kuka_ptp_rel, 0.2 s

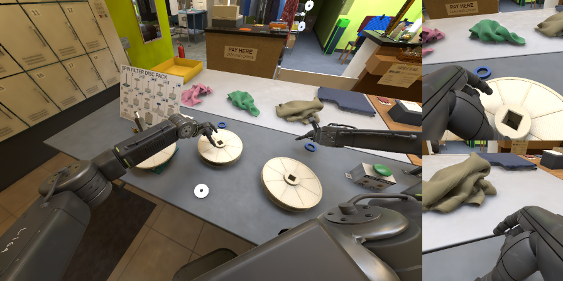R joints 27 104 -63 104 26 -37 150, 419 -622 66, 57 7 -82, 11 -99 0, 50, tips 13 -4 105, 13 82 105, 5 36 62, -9 34 55, -18 33 50. L joints 73 3 -83 70 70 -40 51, 540 -207 91, -27 -51 -82, -88 47 0, 49, tips 13 3 105, 13 -81 106, 5 -36 62, -8 -33 55, -18 -33 50. Torso joints 689. Base. Head -21 46. Camera 128 -31 540, 64 -25 -72, -36 -93 0

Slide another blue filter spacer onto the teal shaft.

R: GRIP(50.0)
L: PTP_REL {A1 -1.55, A2 -1.79, A3 -0.75, A4 -1.77, A5 -1.77, A6 1.32, A7 0.56}
L: GRIP(44.1)
